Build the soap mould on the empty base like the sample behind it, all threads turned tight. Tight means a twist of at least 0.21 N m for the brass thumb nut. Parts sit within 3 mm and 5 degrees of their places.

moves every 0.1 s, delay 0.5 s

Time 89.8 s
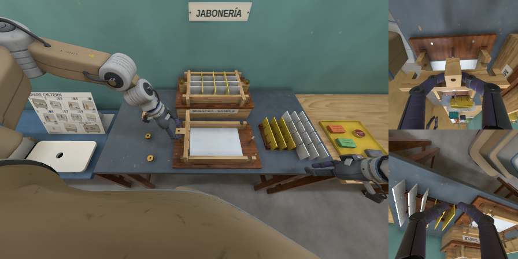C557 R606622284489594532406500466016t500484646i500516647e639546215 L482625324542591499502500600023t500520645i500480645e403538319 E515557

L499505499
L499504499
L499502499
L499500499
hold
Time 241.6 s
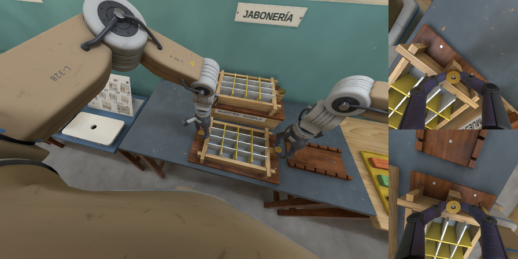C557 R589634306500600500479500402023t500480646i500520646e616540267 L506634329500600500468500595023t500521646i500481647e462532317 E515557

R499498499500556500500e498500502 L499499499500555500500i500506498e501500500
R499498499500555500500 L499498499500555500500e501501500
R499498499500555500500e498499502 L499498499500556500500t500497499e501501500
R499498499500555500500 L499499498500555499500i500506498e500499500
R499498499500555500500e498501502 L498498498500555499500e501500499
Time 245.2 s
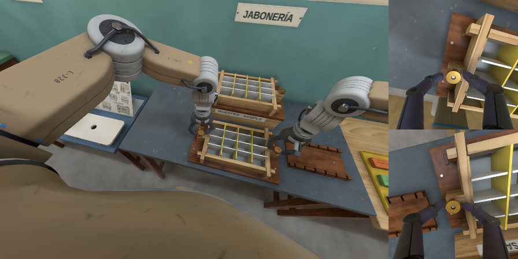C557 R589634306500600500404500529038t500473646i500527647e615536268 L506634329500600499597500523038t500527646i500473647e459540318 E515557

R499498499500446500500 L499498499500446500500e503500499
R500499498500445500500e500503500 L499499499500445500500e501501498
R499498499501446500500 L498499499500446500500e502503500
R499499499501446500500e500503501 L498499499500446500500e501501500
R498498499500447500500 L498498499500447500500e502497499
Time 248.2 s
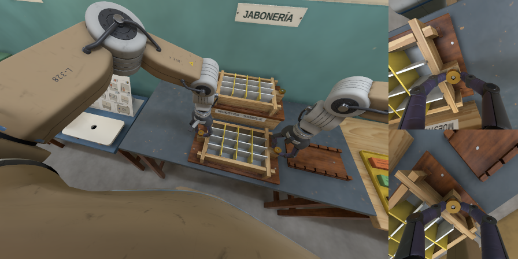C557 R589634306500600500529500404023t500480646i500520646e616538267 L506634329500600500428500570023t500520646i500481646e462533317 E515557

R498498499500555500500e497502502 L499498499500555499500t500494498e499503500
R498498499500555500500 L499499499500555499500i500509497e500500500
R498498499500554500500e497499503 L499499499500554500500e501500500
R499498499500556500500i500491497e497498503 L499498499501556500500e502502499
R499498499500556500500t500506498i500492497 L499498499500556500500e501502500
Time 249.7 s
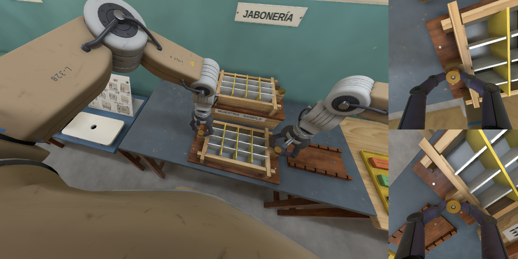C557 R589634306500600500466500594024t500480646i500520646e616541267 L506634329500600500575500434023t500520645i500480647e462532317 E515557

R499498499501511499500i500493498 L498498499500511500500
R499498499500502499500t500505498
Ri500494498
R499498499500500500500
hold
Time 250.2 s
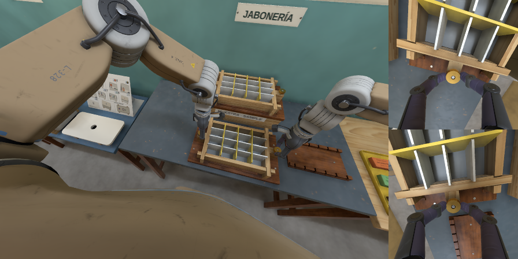C557 R589634306500600500551500586023t500480646i500520646e617544266 L506634329500600500497500400023t500520645i500480647e464528315 E515557

Rt500506498i500492498
hold
L498497498
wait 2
Rt500504499i500495499 L498499499t500496499i500508498
Rt500501500i500498500 Lt500499499i500503499
R499499499500495500500t500499500i500501500 L498499499500496500500t500501500i500499500
R499499499500488500500t500497500i500503500 L498499499500488500500t500503500i500497500
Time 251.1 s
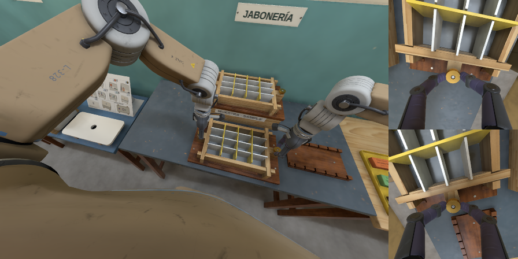C557 R589634306500600500553500585024t500480646i500520647e617544266 L506634328500600500495500400024t500520645i500480647e464528315 E515557

R498499499500471500500t500495500i500505500 L499499499500471500500t500505500i500495500
R498498499500455500500t500494500i500506500 L499499499500455500500t500506500i500494499
R499498499500448500500t500496500i500504500e497492504 L499499499500447500500t500503501i500496500
R499498499500445500500t500499500 L498499499501445500500
R498498499500445500500 L498498499501446500500
R498498498500447500500e497492504 L499498498500447500500t500501500
R499499499500446500500 L499499499500446500500
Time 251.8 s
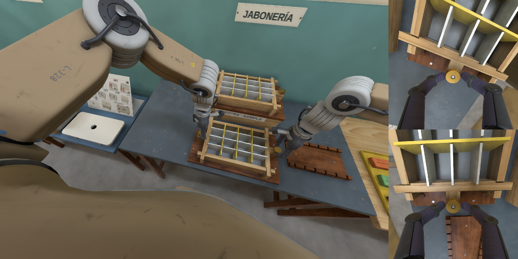C557 R589634306500600500515500599035t500474646i500525647e616543267 L506634329500600500535500406034t500526645i500475647e463531316 E515557

R499498499500446500500 L499499499500445500500
R499498499500446500500e496489504 L498499499500446500500
R499498499500446500500 L498499499501446500500
R498498499500445500500 L498499499501445500500e502506501
R499499499500446500500 L499499499500446500500e503501499
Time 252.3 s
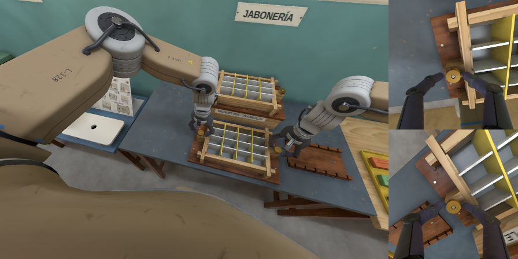C557 R589634306500600500424500565038t500473646i500527647e615538268 L506634329500600500598500480038t500527646i500473647e460537318 E515557

R499498499501445500500 L499498498500446500500e502501499
R499498499500446500500e497498502 L499498498500446500500e503500499
R499498499500445499500 L498499499500445500500e502499499
R499499499500446499500e498501502 L499499500500446500500
R498498499500446500500 L499499499500445500500e501502498
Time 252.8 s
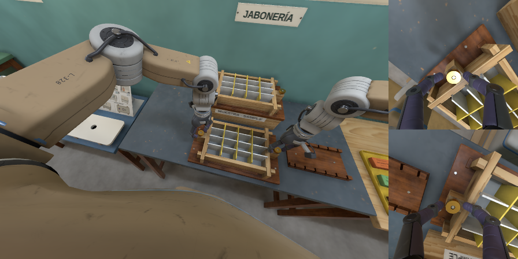C557 R589634306500600500405500470038t500473646i500527647e614533269 L506634329500600500568500573038t500528646i500473647e458541319 E515557

R499498499500446500500e500503500 L498499499500445500500e501500498
R499498499501446500500 L498498499500447500500e501499499
R499499498500445500500e500503501 L498499498500445500500e501499500
R499498499500446500500 L499498499500446500500
R499499499500445500500e499502501 L499499499500445500500e501502498
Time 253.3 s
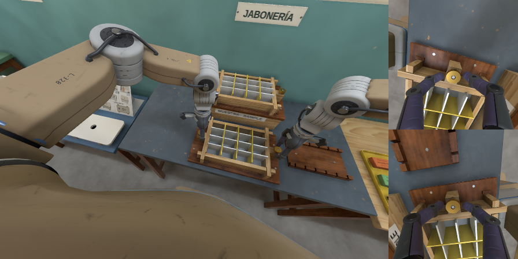C557 R589634306500600500475500403038t500473646i500527647e613531269 L506634328500600500474500596038t500528646i500473647e459542319 E515557

R498498500500446500500 L498499499500446500500e502498499
R499498499500445500500e499503501 L498499499500445500500e501500499
R499498499500445500500 L498498499500445500500e500501499
R499499499500446500500t500506500i500494500 L499498499501445500500t500495500i500506500e501501499
R499499499501445500500 L499499499501445500500e502501499
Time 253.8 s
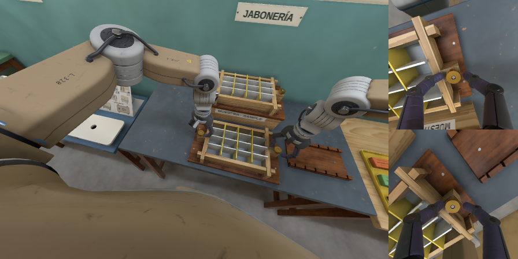C557 R589634306500600500569500427038t500473646i500527647e613532269 L506634329500600500405500530038t500528646i500473647e459542319 E515557

R499498499500449500500t500506500i500494500 L498499499500449499500t500494500i500506500e500502501
R498497499500468500500t500504499i500495499 L498498499500468499500t500496499i500505499
R499498499500492500500t500508497i500489496 L498500498500492500500t500490497i500515495
R499498499500521500500t500501499i500497499 L499499498500521500500t500489496i500517494
R499498499500543500500t500501500i500498500 L499498499500543500500
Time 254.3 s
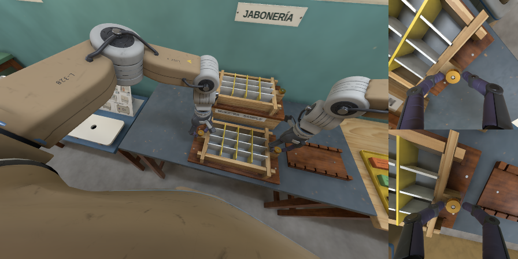C557 R589634306500600500598500519029t500477646i500523647e612529270 L506634328499600500424500435031t500524646i500477647e459541319 E515557

R499498499500553500500t500501500 L498498499500553500500t500491497i500515495
R499499498500555500500t500505499i500494498 L498498498500555500500t500492497i500514495
R499499499500555499500t500508497i500488496 L498498498500555500500t500492498i500513496
R499499499500555499500 L499498498500556500500t500493498
R499498499500555500500i500491497 L499498499500555500500i500512496
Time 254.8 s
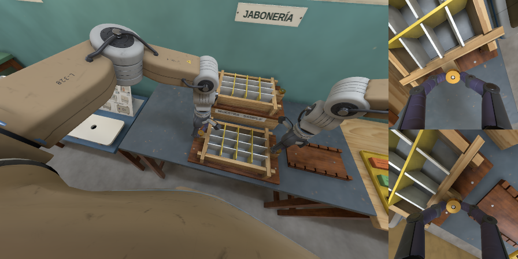C557 R589634306500600500599500516025t500479646i500521647e612530270 L506634328500600500422500438023t500520645i500480646e459540318 E515557

R499498498500556500500t500506498 L498499499500555500500i500511497e507487496
R499498498500555500500t500507498i500490497 L498498499500554500500t500494498i500509497
R499498499500556499500 L498498499500556500500t500495498e503495498
R499498499500555499500t500508498i500489497 L499499499500555500500i500508498e501503500
R498498499500556500500i500490497 L498499499500556500500t500495499i500507498e501503500
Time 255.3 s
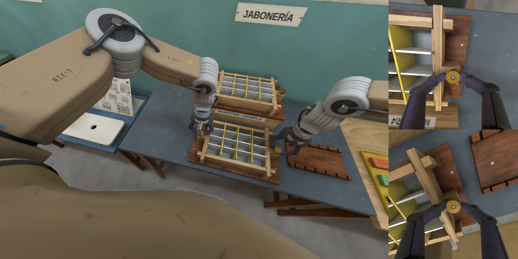C557 R589634306500600500564500423024t500480646i500520646e615536268 L506634328500600500407500536023t500520646i500480646e461535317 E515557

R499498499500556500500t500507498 L499498499500556500500t500494498i500508497e501501500
R499499499500555500500t500506498i500492497e499505501 L499498498500555500500i500509497e501501500
R499498499500555500500t500505498i500493498e498500502 L499498498500555500500e501502500
R499498498500555500500i500494498 L499498499500555500500t500494498i500507498
R498498498500555500500t500504499e498501502 L499499499500555500500e501500500
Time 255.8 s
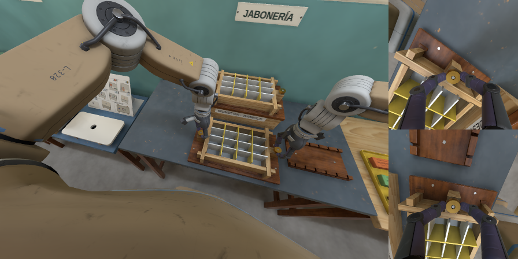C557 R589634306500600500467500406024t500479646i500520647e616540267 L506634328500600500482500598024t500521646i500480646e462532317 E515557

R498498499500554500500t500505499i500493498e497499503 L499498498500555500500e498503502
R498498499500555500500t500506498i500492497 L498498498500555500500e499503501
R499498499500555500500e498499502 L498499499500555500500
R499498498500554500500t500505498i500493498 L498498499500554500500e502499499
R498498499500555500500t500505498e498500502 L498498498500556500500e498503502
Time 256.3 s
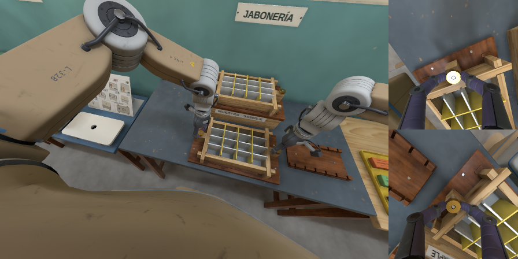C557 R589634306500600500402500479025t500479646i500521647e616542266 L506634328500600500575500566024t500521646i500481646e462532316 E515557

R498498499500556500500t500506498i500490497e498500502 L498499499500556500500e498504502
R498498499500556500500t500507498i500489497 L498498499500556500500e502501499
R499498499500556500500i500488496e498499502 L499498499500555500500e501500500
R499498499500555500500i500489497 L499499499500555500500
R499498499500555500500i500490497 L498499499500555500500
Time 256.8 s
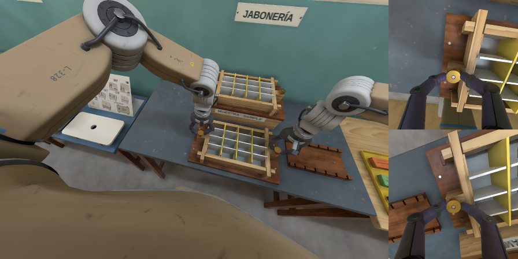C557 R589634306500600500431500572025t500480646i500521647e616542267 L506634328500600500596500471024t500521646i500480646e462532317 E515557

R499498499500551500500 L498498499500551500500
R499498499500532500500t500506498i500491497 L499498499500532500500
R499498499500511499500i500492497 L498498499500511500500
Rt500505498
Ri500493498
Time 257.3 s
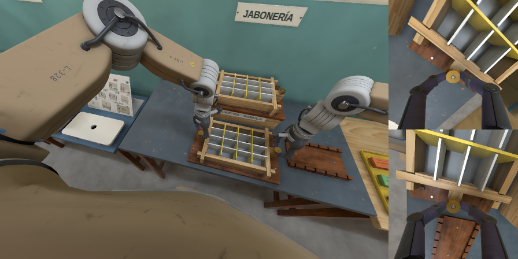C557 R589634306500600500527500596024t500480646i500520647e617543266 L506634328500600500524500403023t500520646i500480647e463530316 E515557

Rt500504499i500494499 Lt500496499i500506498
Rt500502500i500498500 L499499499t500499500i500502500
Rt500499500i500501500 Lt500501500i500499500
Rt500497500i500503500 Lt500503500i500497500
Rt500495500i500505500 Lt500505500i500495500
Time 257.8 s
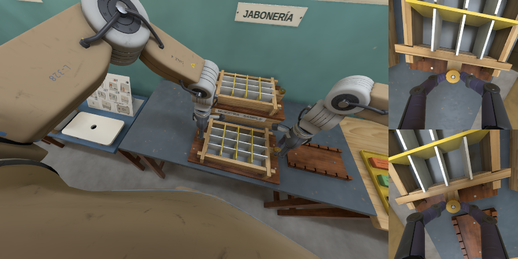C557 R589634306500600500553500585025t500479646i500521647e616545266 L506634329500600500495500400024t500521646i500480647e464528315 E515557

R498499499t500495500i500505500 Lt500506500i500494500
Lt500504500i500496500
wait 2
R499498498501495500500e499496502 L498499499500495499500
R499498498501488500500 L498499499500488499500
R499498499500472500500 L498499499500471500500
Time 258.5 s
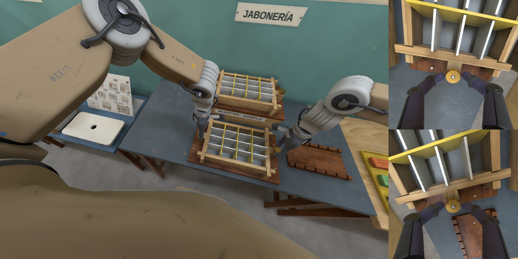C557 R589634306500600500553500585037t500473646i500526647e616545266 L506634329500600500495500400037t500527646i500473647e465528315 E515557

R499499499499456500500 L499499499500456500500
R499498500500447500500 L499499499500448500500
R499498499500447500500e497491503 L498499499500447500500
R498498499500447500500 L498498499500446500500
R498498499500447500500 L499499498500447500500
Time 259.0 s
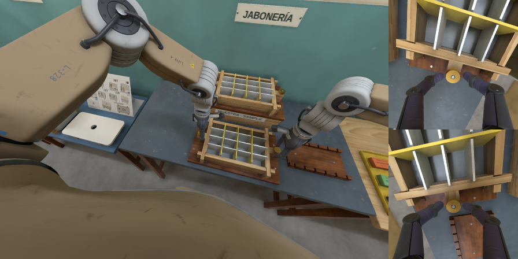C557 R589635306500600500534500594038t500472646i500527647e617543267 L506635329500600500517500401038t500528646i500473647e463530316 E515557

R499498499500447500500 L499499498500447500500
R499498499500446500500e495490504 L499499499500446500500
R499499498500446500500 L498499499500446500500
R499498499500446500500 L498499499500446500500
R499498499500446500500 L498498499500446500500e500507500
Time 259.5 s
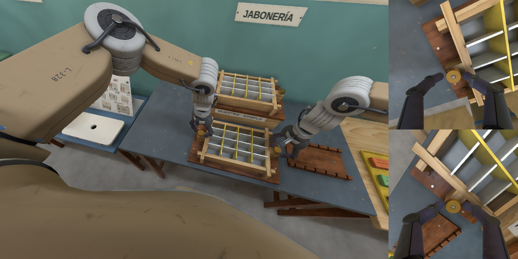C557 R589634306500600500440500580038t500472646i500527647e616539267 L506634328500600500591500460038t500528646i500473647e460536318 E515557

R498498499500446500500 L499499499500447501500e504502498
R499498499500447500500 L499499499500447501500e505500498
R499499498500447499500 L499499498501447500500e502499499
R499497500501446500500e497498502 L499497499501446500500
R499499499500446500500e499505501 L498499499500446500500e502502499
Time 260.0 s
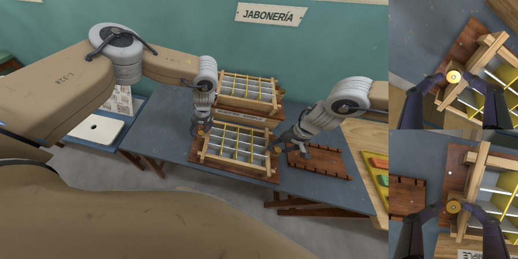C557 R589635306500600500400500493038t500472646i500527647e614535269 L506635329500600500583500555038t500528646i500473647e458542319 E515557

R499498499500447500500 L498499499500447500500e501498498
R499499499500448500500e499502501 L498499499500448500500e502500499
R498499499501446500500 L498499499500446499500e501500501
R499499499501446500500e497501502 L499498499500446499500
R499498499500447499500e499502501 L499498499500447500500e501502498
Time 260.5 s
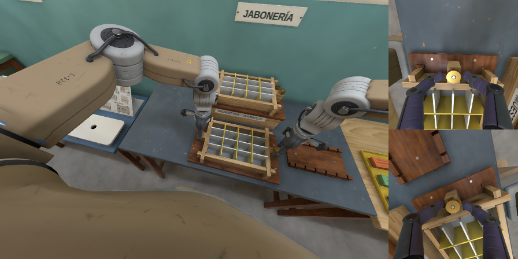C557 R589634306500600500452500412038t500472646i500527647e613532269 L506634329500600500498500600038t500528646i500473647e459542319 E515557

R499498499500447500500 L498499498500447500500e504500500
R499498499500447500500e499502501 L499499499500447500500e503500499
R499498499500447500500 L498499499500446500500e502499499
R499499499500447500500e500503501 L498499499500447500500e501500499
R498498499500447500500t500506500i500494500 L499498499500447499500t500495500i500506500e499502500
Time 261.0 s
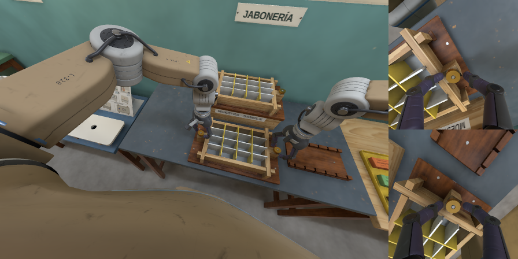C557 R589634306500600500547500412038t500472646i500527647e613532269 L506634329500600500415500553038t500528646i500473647e458542319 E515557

R498498499500447500500 L499499499500447499500e500500500
R499498499500451500500t500506500i500494500 L498499499500451500500t500495500i500506500
R499498499500469500500t500504499i500495499 L499498499500469500500i500504499
R499499499500493500500t500509497i500487496 L498499498500493500500t500491497i500514495
R499499499501519500500t500513495i500481493 L498499498500519500500t500488496i500518493
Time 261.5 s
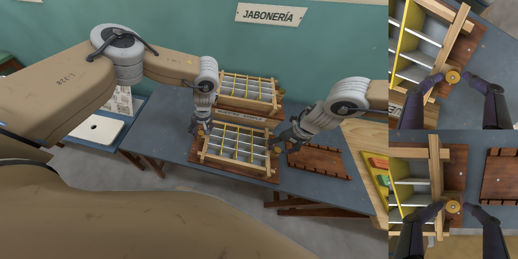C557 R589635306500600500600500492035t500474646i500526647e613532269 L506634329500600500410500457036t500526646i500474647e458542319 E515557

R499498499501540500500t500510497i500485495 L498498499500540500500t500490497
R499498499500549500500t500509498i500488496 L498498499500548500500i500517494e505488498
R499498499500550500500t500507498i500489497 L499498499500550500500
R499498499500550500500t500506498i500492497 L498498499500551500500i500515495
R499498499500551500500t500505498i500494498 L498498498500551500500t500492497i500514495
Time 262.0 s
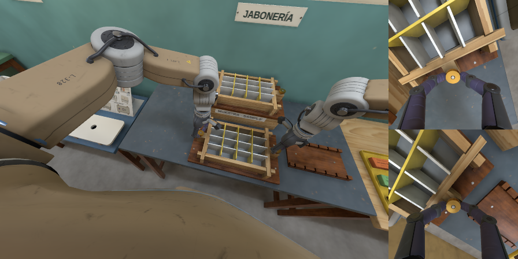C557 R589634306500600500597500526023t500480646i500519646e612530270 L506634328500600500429500430023t500520645i500480646e458542319 E515557

R499498499500552500500t500504499i500495499 L498498498500551500500t500493498i500513496
R499498499500551499500t500503499i500496499 L499498499500550500500
R499498499500550499500 L499498499500551500500t500494498i500512496
R499499499500551500500t500503499i500497499 L498498498500551500500i500511497
R499499499500551500500e499506501 L498498499500551500500t500494498i500510497e502498499
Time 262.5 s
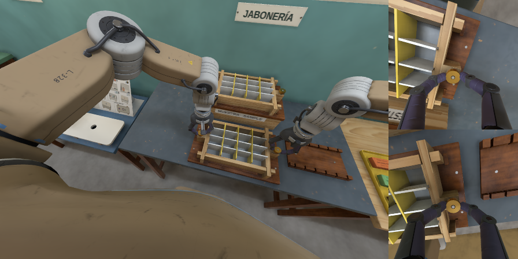C557 R589634306499600500579501438024t500480646i500520647e615535268 L506634328500600500401500515023t500520645i500480646e460536318 E515557

R499498498500550500500t500502499 L498498499500550500500t500494498i500509497e499503501
R498498499500550500500t500503499 L498499499500550499500t500495498i500508497
R498498499500551500500i500495499 L499499499500550500500e501501500
R499498499500551500500t500505499i500493498 L499498499500551500500i500508498e501503500
R499499499500551500500e498500502 L499498499500552500500t500493498i500510497e501502500
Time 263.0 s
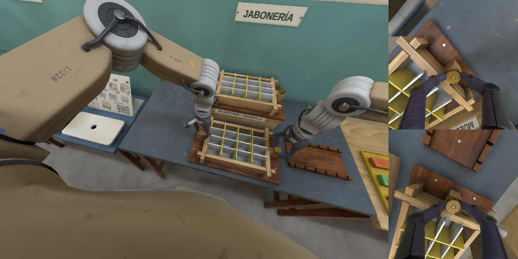C557 R589634306500600500496500400025t500479646i500520647e616540267 L506634328499600500454500589023t500520646i500481646e462532317 E515557

R498498499500550500500 L498498499500551500500t500492497i500511496e502501499
R498498499500548500500t500504499i500494498e498500502 L498498499500548500500e501503500
R499498499500529500500t500503499i500496499 L499498499500529500500i500510497
R498498499500510500500
Rt500502499i500497499
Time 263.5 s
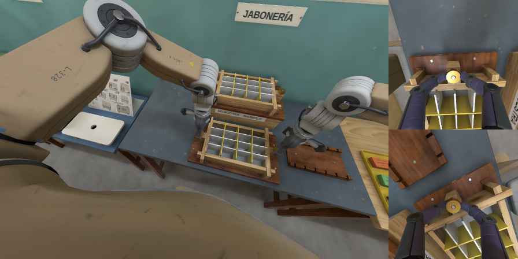C557 R589634306500600500417500444024t500480646i500520647e616542267 L506634329500600500545500590023t500521646i500481646e462532317 E515557

R499498499500500500500
Rt500502499i500498499 Lt500495498i500508497
Rt500501500i500499500 Lt500498499i500503499
Rt500499500i500501500 Lt500501500i500499500
Rt500497500i500503500 Lt500503500i500497500
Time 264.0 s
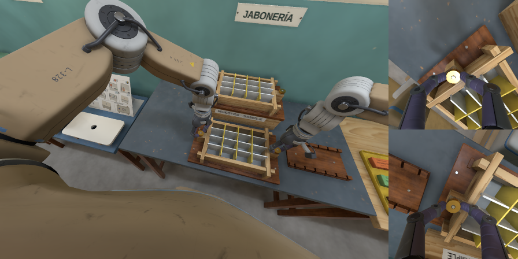C557 R589635306500600500401500487025t500479646i500521647e616542267 L506635329500600500579501561023t500520645i500481646e462533317 E515557

Rt500495500i500505500 L498499499t500505500i500495500
Rt500495500i500505500 Lt500505500i500494500
R498499499
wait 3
R499498498500499500500 L499499498500499500500
R499498499500492500500 L499499499500490500500
R499498499500485500500t500505500i500494500 L499498499500481500500t500496501i500505500
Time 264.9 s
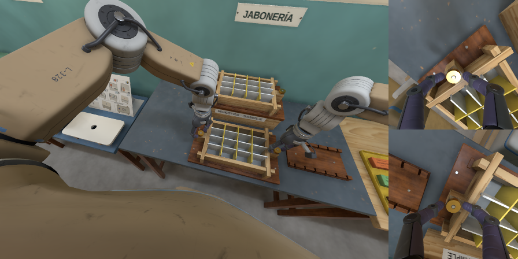C557 R589635306500600500401500487037t500473646i500527647e616542267 L506635329500600500579500561037t500527646i500474647e462533317 E515557

R499498499500482500500 L498498499500476499500
R499499499500482500500t500505500i500494500 L498499499501477500500t500496500i500505500
R498499499500489500500t500505500i500494500 L499499499500486500500t500494500i500505500
Rt500505500i500494500 L499499499t500499500i500505500
Rt500505498i500492497 Lt500499500i500501500
Rt500515494i500477490 Lt500489496i500515494
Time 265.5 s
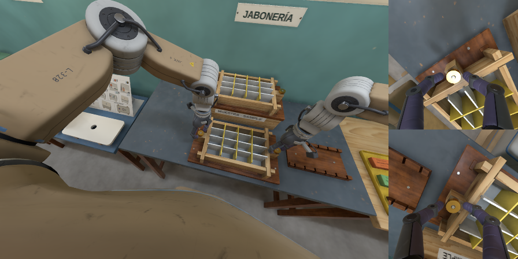C557 R589635306500600500404500473033t500475646i500524647e616542267 L506634329500600500567501574033t500525646i500475647e461534318 E515557

R499498499500499499500t500525488i500465481 L498499499501499500500t500478491i500529486
R499498499500502499500t500528486i500461477 L498498499500502500500t500471486i500538478
R499498499500515500500t500528486 L499498499500515500500i500537479
R499497499500530500500 L499498499500529500500i500537480
R499497499501536500500t500527487e500501500 L498497498500536500500
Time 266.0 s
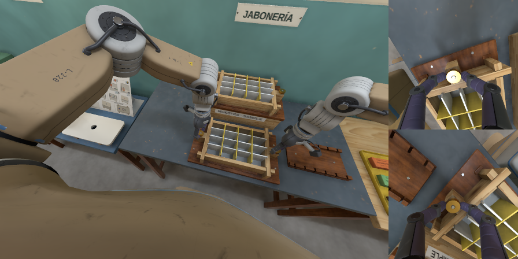C557 R589635306500600500408500460023t500479646i500519647e616542267 L506635329500600500553500585026t500522646i500480647e461535318 E515557

R499497499501538500500 L498498498500538500500
R499497499500537500500e498497502 L498498499500538500500e501498500
R499497499500538500500 L498498499500538500500
R498497499500538500500 L498498499500538500500e501501500
R499497499500538500500e497498503 L498498498500538500500e500502500
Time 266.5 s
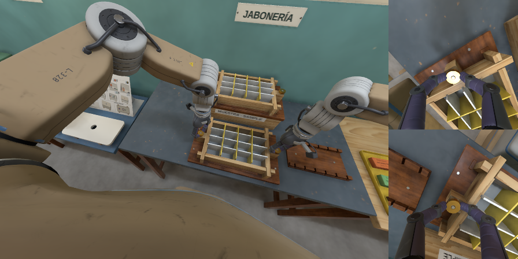C557 R589635306500600500400500495021t500481645i500519646e616542266 L506635328500600500579500561021t500520645i500482646e462533317 E515557

R499497499500538500500 L498498499500538499500e500501500
R498497498500534500500 L498498499500535499500e500500500
R499497499500523500500 L498498499500523500500
L498498498500510500500
R499498499
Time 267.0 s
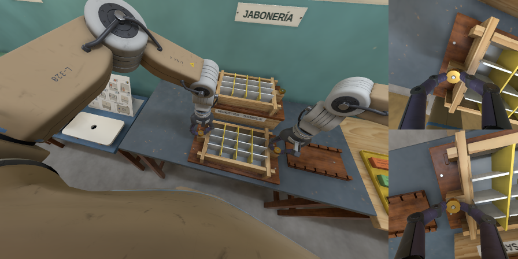C557 R589635306500600500420500560021t500481645i500519646e616542267 L506635328500600500600500496021t500520645i500482646e462532317 E515557

hold
R499498499500502499500 L498498499500503500500
R499498499500511500500 L498498499500511500500
R499498499500520500500e498497502 L498498499500520500500e501503500
R499498499500524500500 L499498501501524500500
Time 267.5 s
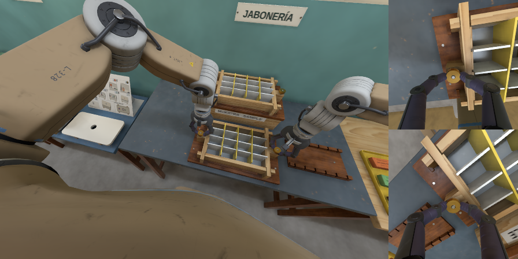C557 R589635306500600500444500583021t500481645i500519646e616543266 L506634328500600500593500464022t500520645i500481646e462532317 E515557

R499498499500522500500e498497503 L500498502501522499500
R499498499500514500500 L501498503501513499500
L502498503500505499500
hold
R499498499500502500500 L502498503501501499500
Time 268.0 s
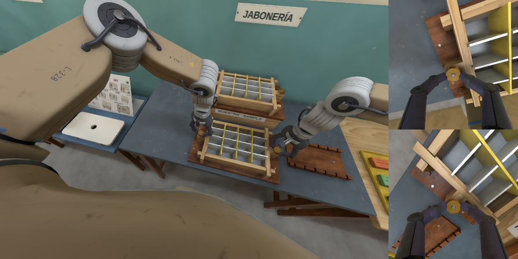C557 R589635307500600500464500593021t500481645i500519646e617542267 L506635328499600499582500443020t500519645i500482646e462532317 E515557

hold
hold
Rt500521491i500469485 Lt500481492i500529486
Rt500507498i500488497 Lt500493498i500511497
Rt500499500i500501500 Lt500501500i500499500
Rt500497500i500503500 Lt500503500i500497500
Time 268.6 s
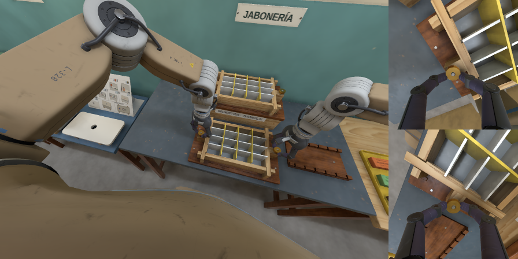C557 R589635307500600500474500597022t500481646i500519646e616542267 L505635328499600499575500434020t500519645i500482646e463531317 E515557

Rt500496499i500504499 Lt500504499i500496499
Rt500492500i500507500 Lt500507500i500492500
Ri500506500 Lt500507500i500493500
Rt500497500i500504500 Lt500504501
R499497499i500501500 L498498499t500501501
R499491499 L499492499
R499484499t500494500i500506500e499486501 L498484499t500507500i500493500
